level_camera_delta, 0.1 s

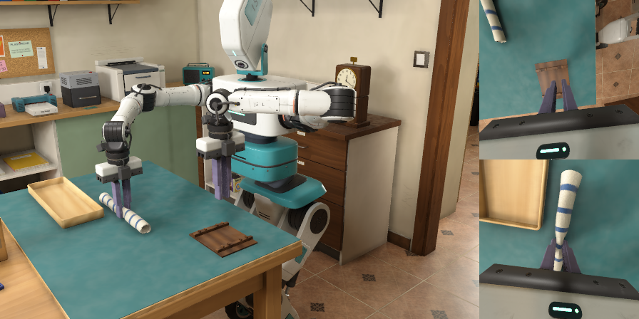R -366 605 1297, 0 100 0, 77 0 64, 16. L -54 498 1180, 0 100 0, 79 0 61, 14. Base. Camera 1414, 0 32 95, 100 1 0

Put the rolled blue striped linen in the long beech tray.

R500500500500500500498 B500500500
